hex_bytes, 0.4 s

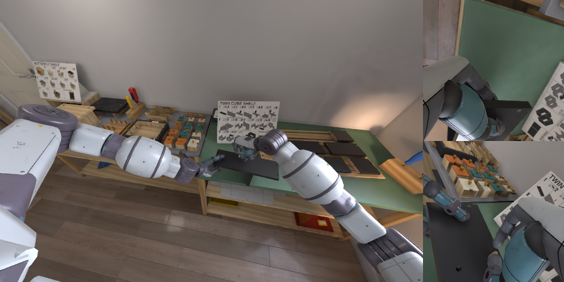R 155 606 495, -4 100 8, -50 -8 86, 4, tips 24 41 133, 26 76 135, 9 54 92. L 54 630 484, 80 1 60, 0 -100 1, 10, tips 21 -37 154, 29 -67 154, 6 -68 153. Base. Camera 753, 0 71 71, 100 0 0

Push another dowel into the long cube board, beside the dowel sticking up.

73881D64A8137F490DF7E800800800800800800800800800800800800800800800FFF800800800800800800800800800800800800
